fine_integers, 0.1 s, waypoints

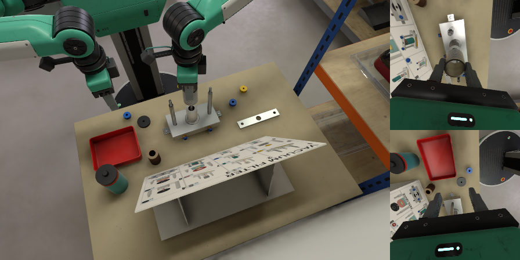R 453 -102 216, 1 -1 -100, -100 0 -1, 60. L 493 107 196, 1 0 -100, -94 34 -1, 43. Base. Camera 888 -3 745, -44 13 -89, 34 94 -3
45271,-10170,21553,22254,-22173,121,5997,49254,10677,19568,-18056,25680,-96,4266,0,0,0

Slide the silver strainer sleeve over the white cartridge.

45263,-10164,21572,22085,-22280,95,5997,49234,10691,17880,-18050,25673,21,3334,28,1,-1
